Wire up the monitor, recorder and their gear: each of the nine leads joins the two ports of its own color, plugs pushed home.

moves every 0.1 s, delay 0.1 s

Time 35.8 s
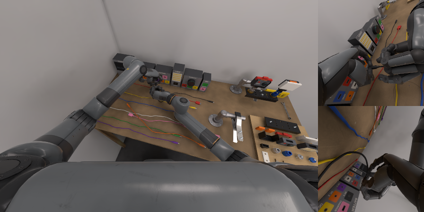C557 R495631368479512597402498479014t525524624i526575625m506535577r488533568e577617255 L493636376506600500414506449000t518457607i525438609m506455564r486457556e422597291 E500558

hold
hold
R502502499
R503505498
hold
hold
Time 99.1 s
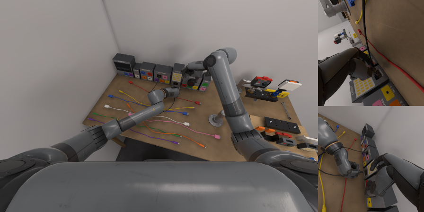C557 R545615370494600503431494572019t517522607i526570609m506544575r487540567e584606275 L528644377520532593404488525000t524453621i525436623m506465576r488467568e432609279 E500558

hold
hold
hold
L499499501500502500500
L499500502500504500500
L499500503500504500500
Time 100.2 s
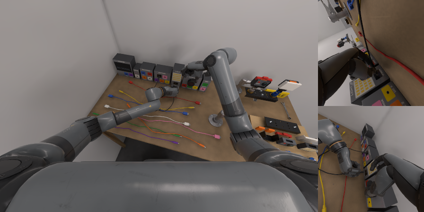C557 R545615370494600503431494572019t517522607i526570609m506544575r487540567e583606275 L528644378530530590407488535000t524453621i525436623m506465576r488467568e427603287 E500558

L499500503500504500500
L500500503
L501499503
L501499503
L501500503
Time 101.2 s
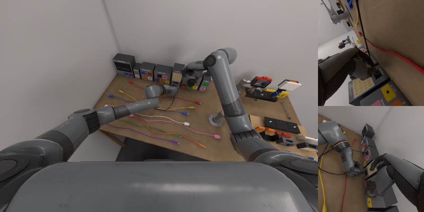C557 R545615370494600503431494572019t517522607i526570609m506544575r487540567e583606275 L528644380535531589409488540000t524452620i525435623m506465576r488467568e426597293 E500558

hold
hold
hold
hold
hold
hold
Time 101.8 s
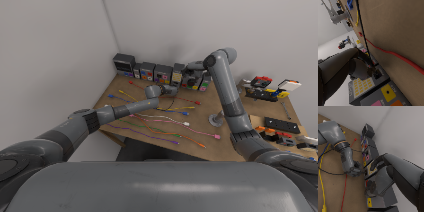C557 R545615370494600503431494572019t517522607i526570609m506544575r487540567e583606275 L528644380535531589409488540000t524452620i525435623m506465576r488467568e426597292 E500558

L499500503501499500500
L499501505501498500500
L500501506500497500500
L500501507500496500500
L501500509t502507503
L501500510501499500500t503511504
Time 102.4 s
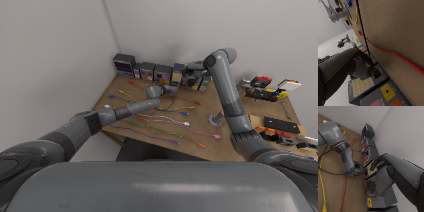C557 R545615370494600503431494572019t517522607i526570609m506544575r487540567e583606275 L528645381532531590408488536000t524451620i525434623m506465576r488467568e428600291 E500558

L500500512t503514504
L501500512t501508502
L499500512t498497499
Lt496485496
L496501507
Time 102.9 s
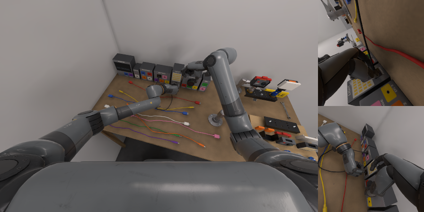C557 R545615371494600503431494572019t517522607i526570609m506544575r487540567e583606276 L529644383532530590408488536000t527468625i524447619m506465576r488467568e429599292 E500558

L494503500t499490498
R498500500 L493504497t502497499i499510495
L494504496t502494498i499510496
L494505496
L495505498i499508496
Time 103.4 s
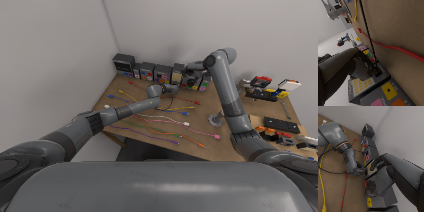C557 R544615370494600503431494572019t517522607i526570609m506544575r487540567e583606275 L529643383531529590407489536000t524458623i524446620m506465576r488467568e429600291 E500558

R500500501 L499503499t501493498
hold
L500500500500500500500
L500500500
R499500500
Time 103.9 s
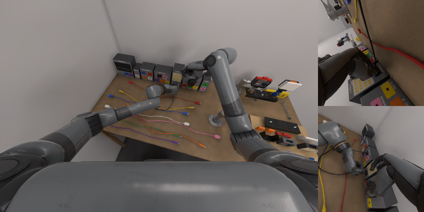C557 R545615370494600503431494572019t517522607i526570609m506544575r487540567e583606275 L528644382531529590407488536000t524460624i524448619m506465576r488467568e428600290 E500558

hold
hold
Lt500500499i500505500
Lt500516500i501485505
Li501485505
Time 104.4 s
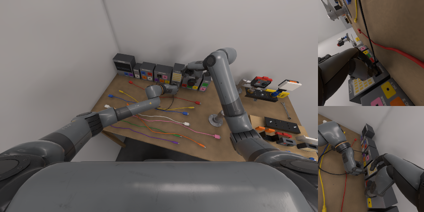C557 R545615370494600503431494572019t517522607i526570609m506544575r487540567e583606275 L528644382531529590407488536000t524460624i524449619m506465576r488467568e428600290 E500558

Li501486504
Li501484504
Li501484503
Li501484503
Li501487500
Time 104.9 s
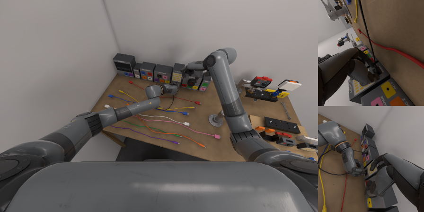C557 R545615370494600503431494572019t517522607i526570609m506544575r487540567e583606275 L528644382531529590407488536011t524475624i526430625m506465576r488467568e428600290 E500558

R499499500 L499499500i500496500
Li500501499
R499500500 Li500505499
hold
hold
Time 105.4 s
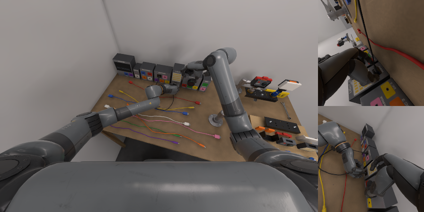C557 R544615370494600503431494572019t517522607i526570609m506544575r487540567e583606275 L528644382531529590407488536014t524476624i526424625m506465576r488467568e428600290 E500558

L501502498501498500500
L501504496502496500500
L502505495502495500500
L502504495502495500500
L500503497501496500500
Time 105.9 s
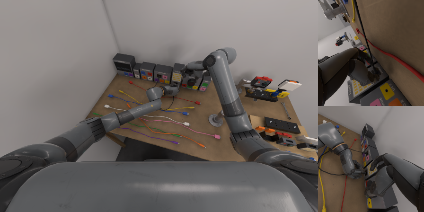C557 R544615370494600503431494572019t517522607i526570609m506544575r487540567e583606275 L528645381527527592406488531014t524476624i526425624m506465576r488467568e431605285 E500558

hold
hold
hold
Lt500493500i499507500
Lt501479498i499507501
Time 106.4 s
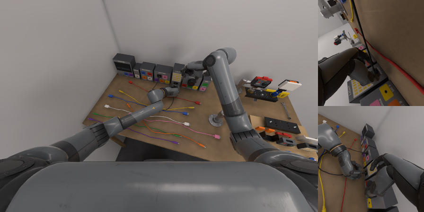C557 R544615370494600503431494572019t517522607i526570609m506544575r487540567e583606275 L528646380523527593405488527014t524476624i526425624m506465576r488467568e434608282 E500558

Li499516496
Li499516496
Li499515495
Lt501495498i499515494
L500500500t501492497i499515494
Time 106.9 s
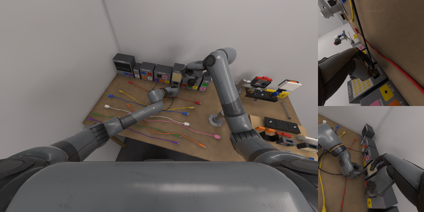C557 R544615370494600503431494572019t517522607i526570609m506544575r487540567e583606275 L528646380523527593405488527000t525459623i525440622m506465576r488467568e433608282 E500558

Lt502488495
Lt502484492
Lt502480490
Lt502477488
hold
hold
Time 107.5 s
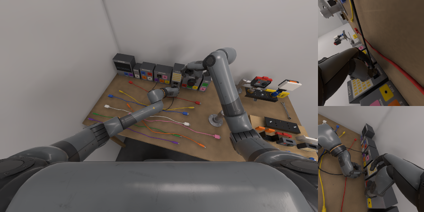C557 R544615370494600503431494572019t517522607i526570609m506544575r487540567e583606275 L528646380523527593405488527000t525457622i525440622m506465576r488467568e434608282 E500558

L502498499500498500500
L504498499501495499500
L504498500501494499500
L502499502501494500500
L501500505
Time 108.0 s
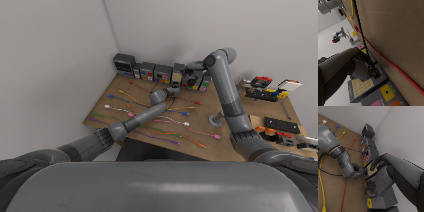C557 R544615370494600503431494572019t517522607i526570609m506544575r487540567e583606275 L529645380517526595403488521000t525456621i525439623m506465576r488467568e438612278 E500558

L501500507500499500500t500498500
R500501501 L501499508t500497501
L501499510t500494500
L502499511t500488498
L502498511t500482495
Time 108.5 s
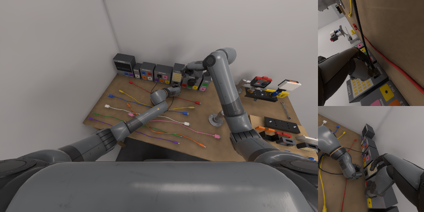C557 R544615371494600503431494572019t517522607i526570609m506544575r487540567e583606276 L530646382515526595403488519000t526462624i524445621m506465576r488467568e442612277 E500558

Lt499477492
R501502502 L502499510
L502499508
L502499505
L501499503
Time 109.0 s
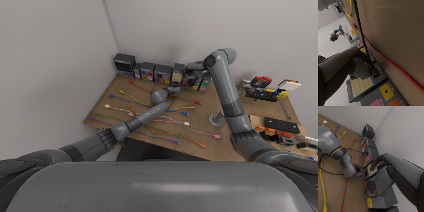C557 R545615370494600503431494572019t517522607i526570609m506544575r487540567e584606276 L530645382515527595403488519000t526459624i525443621m506465576r488467568e442612278 E500558

R501501502 L501499501
L500499499
L500499497
L500499497
R499499499
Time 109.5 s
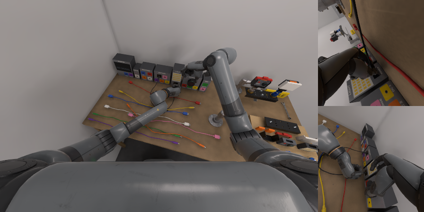C558 R545615370494600502431494572019t517522607i526570609m506544575r487540567e583606275 L529645381515526595403488519000t524458624i525442622m506465576r488467568e441613275 E500558

R499499499
hold
Lt500501499i500506497
Lt504516500i501493499
Lt507513499
L499499498t507516499i501493499
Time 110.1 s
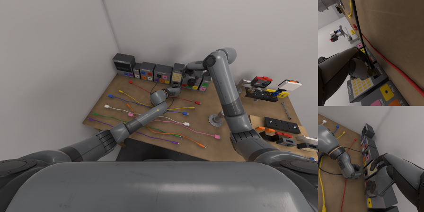C557 R544615370494600503431494572019t517522607i526570609m506544575r487540567e583606275 L529645380515526595403488519000t525462624i525442621m506465576r488467568e441613275 E500558

Lt500509500i501489501
Lt496504501i501488503
Lt495500501i501493503
Lt497499500
Li500500501
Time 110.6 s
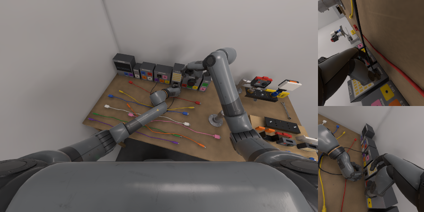C557 R544615370494600503431494572019t517522607i526570609m506544575r487540567e583606275 L529645380515526595403488519014t526476624i526425623m506465576r488467568e440613275 E500558

hold
hold
R502502498500504500500t500501500i500499500 L500499499
R506505495500509500500 L500499497
R510509492500515500500 L499498494
R514512489500522500500 L497496491
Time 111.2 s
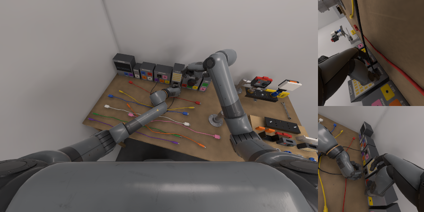C557 R546616369494600503436494577018t517523607i526570609m506544575r487540567e583607272 L529645380515526595403488519014t525475624i526425624m506465576r488467568e440613275 E500558

R516514486500526500500 L497494488
R517515485500528499500 L496492486
R518516486500529499500 L496490485
R518516486500529499500 L496487484
R518516486500529499500 L496484484
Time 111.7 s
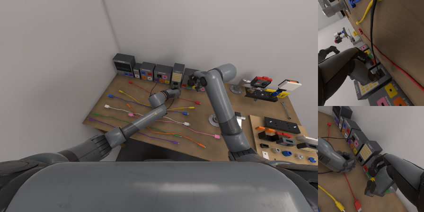C557 R555624362496600505480494598017t517523607i526569609m506544575r487540567e580615258 L527641373515526595403488519014t525475624i526425624m506465576r488467568e435615270 E500558

R518516486500529500500 L496482485
R518517486499529500500 L496483486e491502492
R518519486499528499500 L497484488e493502492
R516527488499525499500 L498486490
R512534491500520499500e491503485 L498489492
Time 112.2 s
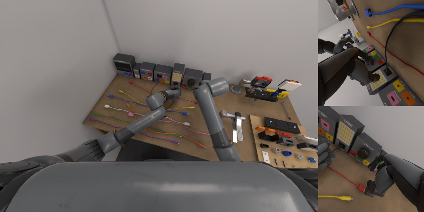C557 R565633354500600505534495594017t517523607i526569609m506544575r487540567e572620247 L525632365515526595402488519014t525475624i526425624m506465576r488467568e430616266 E500558

R507537494500513499500e498501487 L498492494
R504533497 L499494496
R501522499500501500500 L500497497
R500509500 L500499499
R500503500
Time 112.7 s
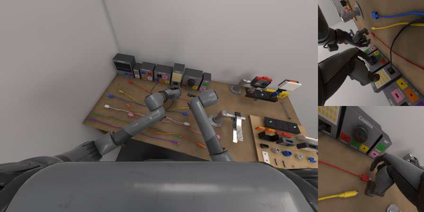C557 R569650352502600505553495585017t517523607i526569609m506544575r487540567e569621240 L524628362515526595402488519014t525475624i526425624m506465576r488467568e427616265 E500558

L500499500
hold
hold
R500505500
R500509500
R500511500
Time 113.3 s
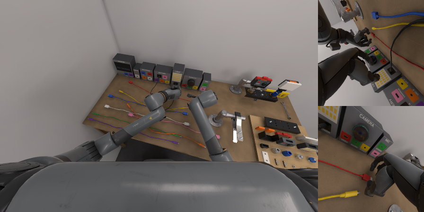C557 R569651352502600505553495585017t517523607i526569609m506544575r487540567e569621240 L524628362515526595402488519014t525475624i526425624m506465576r488467568e427616265 E500558

R500511500
R500507500
hold
hold
hold
R500502500
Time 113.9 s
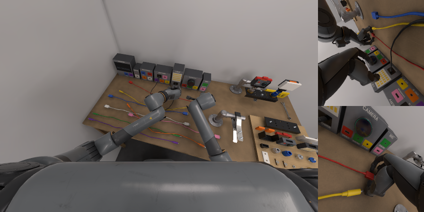C557 R569656352501600505553495585017t517523607i526569609m506544575r487540567e569621240 L524628362515526595402488519014t525475624i526425624m506465576r488467568e427616265 E500558

R500504500
R500500500
Rt500500501
hold
hold
hold
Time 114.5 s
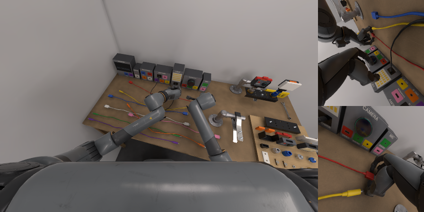C557 R569656352501600505553495585017t517523607i526569609m506544575r487540567e569621239 L524628362515526595402488519014t525475624i526425624m506465576r488467568e427616264 E500558

hold
Rt500502500i500498500
Rt500505500i500495500
hold
Ri500495500
Rt500502500i500495500
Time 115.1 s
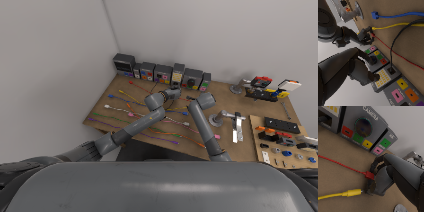C557 R569656352501600505553495585012t517527607i526566609m506544575r487540567e569621240 L524628362515526595402488519014t525475624i526425624m506465576r488467568e427616265 E500558

Ri500495500
Rt500502500i500495500
Rt500499500i500499500
Rt500501499i500498498m500500499r500500499
R500501500t501502499i500497498m500500497r500500497
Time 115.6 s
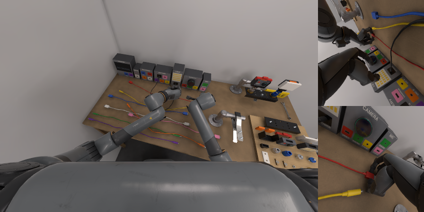C557 R569656352501600505553495585008t517528608i525560609m506544575r487540567e569621240 L524628362515526595402488519014t525475624i526425624m506465576r488467568e427616265 E500558

hold
R500502500t501503499i500497499m500500497r500500497
Rt500503499i500496499m500500497r500500497
R500502500m500500497r500500497
Rm500500497r500500497
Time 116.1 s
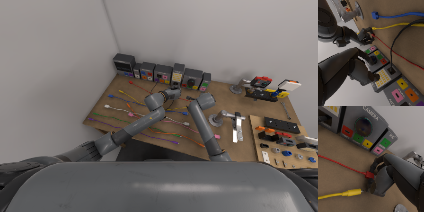C557 R569656352501600505553495585006t518530607i525560609m506544570r487540562e569621240 L524628362515526595402488519014t525475624i526425624m506465576r488467568e427616265 E500558

R500502500m500500497r500500497
hold
Rm500500497r500501498
hold
R500500500t501503500i500495498m500501499r500502499
R500495500t501507498i499492496r500501500
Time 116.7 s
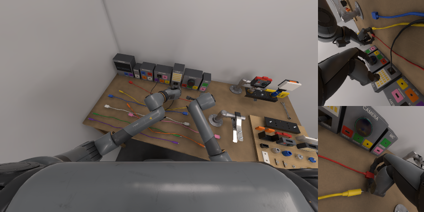C557 R569656352501600505553495585006t517530607i525560609m506544566r487541558e569621240 L524628362515526595402488519014t525475624i526425624m506465576r488467568e427616265 E500558

R502489499t501510496i499489494m500501499r500501500
R512482495t501511496r500501499
R525479490t502512496i499488494
R536483486m500500499
R542489483
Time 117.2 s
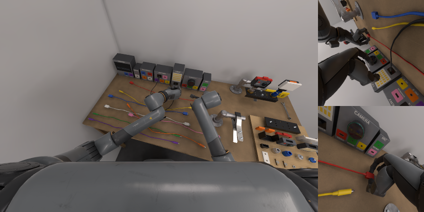C557 R575649349502600505553495585006t516530607i525559609m506545565r486543557e571621238 L524628362515526595402488519014t525475624i526425624m506465576r488467568e428616265 E500558

R539492484
R531495488
R519497493499501499500
R508498497
R502499499
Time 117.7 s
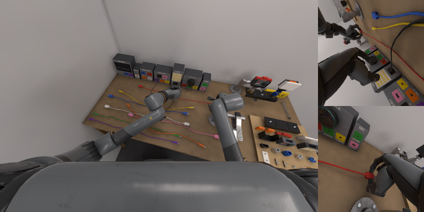C557 R592645342502600505553495585006t516530608i525559609m506545564r486543557e577618231 L524628362515526595402488519014t525475624i526425624m506465576r488467568e427616265 E500558

hold
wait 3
R500501500
hold
hold
hold
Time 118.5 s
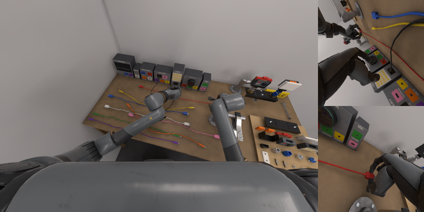C557 R593645342502600505553495584006t516530608i525559609m506545564r486543557e578618231 L524628362515526595402488519014t525475624i526425624m506465576r488467568e427616265 E500558

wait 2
R500492500 L500500499
R499483500500498500500 L500499497
R492473503500493500500 L500498495
R485469506500487500500e514495509 L499498493499500499500
R476480509500479500500 L499498491498501499500
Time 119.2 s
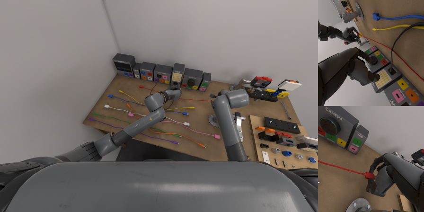C557 R591637343502600505547495588006t516530608i525559609m506545564r486543557e579618233 L524627361515526595402488519014t525475624i526425624m506465576r488467568e427616264 E500558

R469495512500473501500 L499497489498501499500
R466502513500471501500 L500496487498501499500
R467503513500471500500 L501496484498501498500
R467503513500471500500 L502497482497501498500
R466502514500470501500 L504498481496502497500
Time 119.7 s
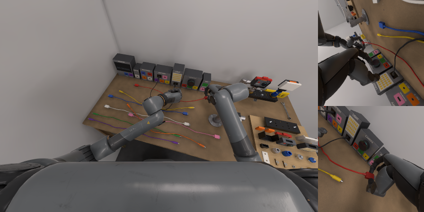C557 R574634350500600505498495600006t516530608i525559609m506545564r486543557e587615238 L524626353518529594403492521014t525475624i526425624m506465576r488467568e424616261 E500558

R466502514500470501500 L509501485495503497500
R466502514500470501500 L512504492495502497500
R467502514500471501500 L513506499496502497500
R467501514501471501500 L512507503497502497500
R466501514500470501500 L509506505498501498500
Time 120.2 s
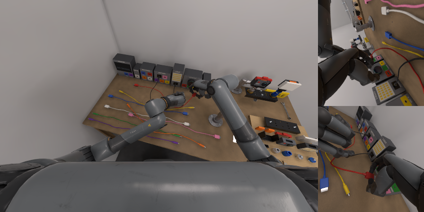C557 R555635357497600503445495583006t516530608i525559609m506545564r486543557e594610251 L530627348523535591403499525014t525475624i526425624m506465576r488467568e424617260 E500558

R467500514500471501500 L507505505498500499500
R472500512500476501500 L505504504
R478500509500482501500 L503502503
R487500505500488500500 L502501502500501500500
R494500502
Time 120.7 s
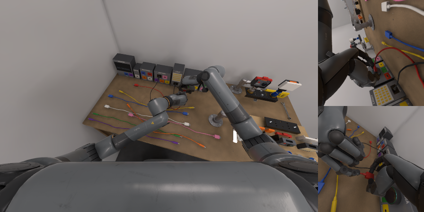C557 R540635363495600501414495551006t516530608i525559609m506545564r486543557e593604269 L533630350524537590403501526014t525475624i526425624m506465576r488467568e428617262 E500558

R498500500500499500500
hold
hold
hold
Rt504512495i499488493
hold
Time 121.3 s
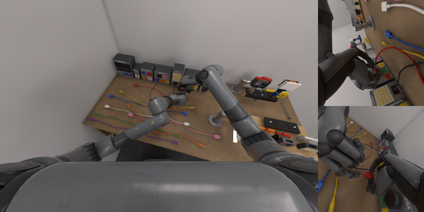C557 R539636364495600501413495549006t516530608i525559609m506545564r486543557e592603271 L533630351525537589404501526014t525475624i526425624m506465576r488467568e427616263 E500558

L502501501500500499500
L506502503501499498500
L509503507502499497500
L510504511503499497500
L508503510
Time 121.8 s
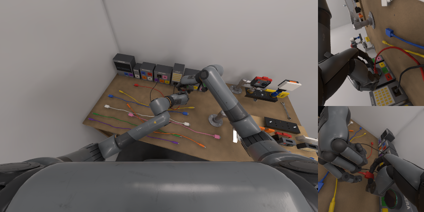C557 R539635364495600501413495549006t518530608i525559609m506545564r486543557e592603271 L536631353525535590403504525014t525475624i526425624m506465576r488467568e431617263 E500558

L504502506
hold
hold
hold
hold
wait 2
